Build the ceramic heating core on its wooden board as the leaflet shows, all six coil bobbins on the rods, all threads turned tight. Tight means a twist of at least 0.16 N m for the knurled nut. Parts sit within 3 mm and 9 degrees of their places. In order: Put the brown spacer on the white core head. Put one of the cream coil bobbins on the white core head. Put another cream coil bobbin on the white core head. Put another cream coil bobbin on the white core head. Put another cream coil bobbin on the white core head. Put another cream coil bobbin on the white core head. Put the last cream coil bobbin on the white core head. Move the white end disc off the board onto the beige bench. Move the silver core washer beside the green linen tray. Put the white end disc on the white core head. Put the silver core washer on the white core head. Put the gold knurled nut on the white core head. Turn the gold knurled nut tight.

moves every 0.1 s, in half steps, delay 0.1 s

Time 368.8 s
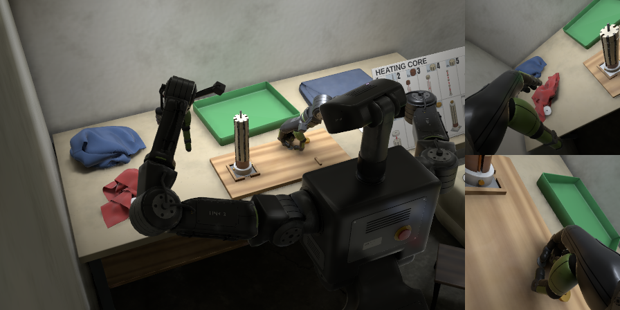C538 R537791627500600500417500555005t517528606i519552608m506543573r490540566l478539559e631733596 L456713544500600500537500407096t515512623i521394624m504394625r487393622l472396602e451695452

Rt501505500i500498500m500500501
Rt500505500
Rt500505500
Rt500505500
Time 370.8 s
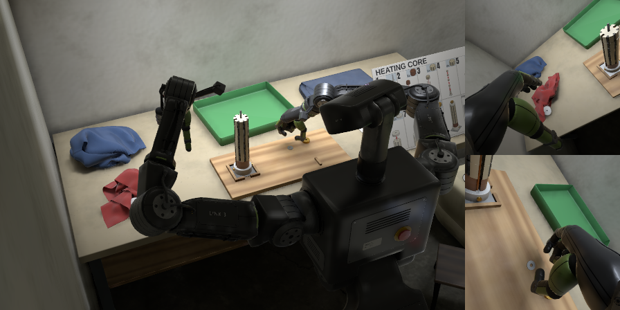C538 R537782627500600500417500555018t517524607i517570608m506544574r490540566l478539559e632728596 L456713544500600500537500407096t515512623i521394624m504394625r487393622l472396602e451695452

R501540498
R503538500
R503530500
R503518500
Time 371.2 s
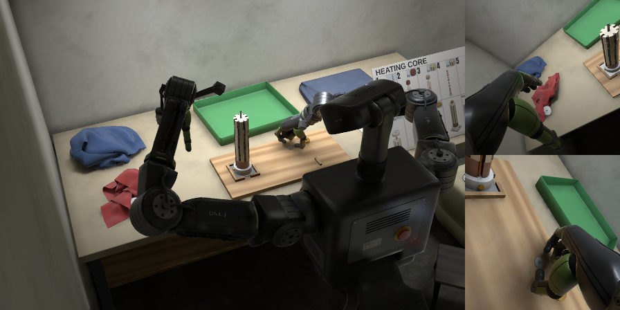C538 R537790627500600500417500555018t517524607i517570608m506544574r490540566l478539559e631732596 L456713544500600500537500407096t515512623i521394624m504394625r487393622l472396602e451695452

R501508498
hold
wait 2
Rt501505500i501495500
hold
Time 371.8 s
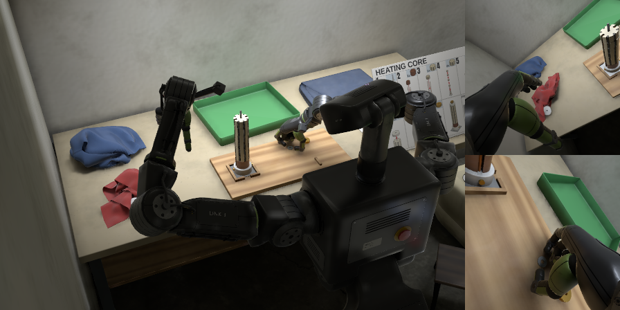C538 R537791627500600500417500555018t517524607i517570608m506544574r490540566l478539559e631733596 L456713544500600500537500407096t515512623i521394624m504394625r487393622l472396602e451695452

Ri500495500
Ri500495500
Ri500495500
Rt499497500i500495500
